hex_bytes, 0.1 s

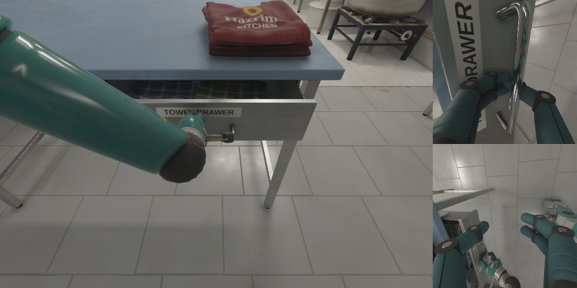R 300 151 197, -4 98 21, 1 21 -98, 50, tips 0 -34 146, 12 33 147, -12 33 147. L -49 353 395, 0 53 85, 0 85 -53, 0, tips 0 6 143, 12 2 142, -12 1 141. Base. Head 0 46. Camera 1047, 0 72 70, 100 0 0

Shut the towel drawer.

8008008008008008009A98008008008008008008008008008007D6841800800800FFF800800800800800800800800800800800800800800
